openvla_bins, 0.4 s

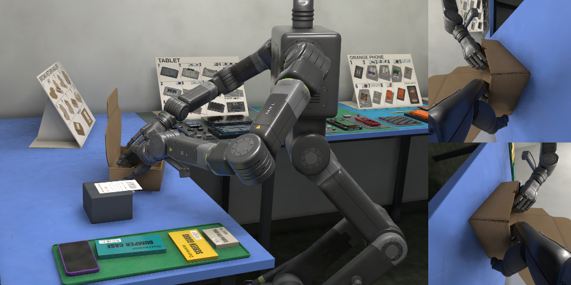R -266 46 1919, -75 65 16, 0 24 -97, 30, tips 15 24 124, 21 69 126, 4 70 125, -12 70 121, -27 72 109. L -266 106 1704, -74 63 20, 1 31 -95, 30, tips 15 -24 124, 21 -69 125, 4 -69 125, -13 -70 122, -28 -72 110. Base. Camera 623, 4 -96 -28

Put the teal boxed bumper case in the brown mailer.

148 89 125 127 139 87 115 128 121 128 128 135 127 128 135 128 128 136 128 128 134 128 149 92 109 129 140 84 114 128 135 128 128 120 128 128 120 129 128 120 128 128 121 127 128 128 128
